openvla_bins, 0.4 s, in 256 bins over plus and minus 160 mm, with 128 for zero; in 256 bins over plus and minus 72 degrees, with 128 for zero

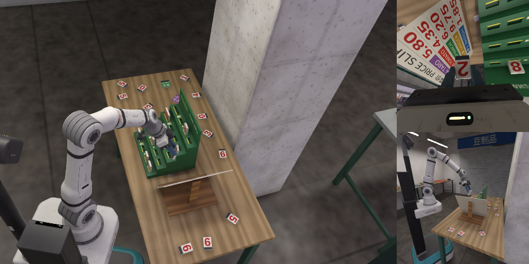R -111 79 1602, 44 61 66, -12 -69 72, 37. Base. Camera 1572, 11 -63 -77

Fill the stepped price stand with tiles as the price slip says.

93 107 203 140 133 109 62 128 128 128
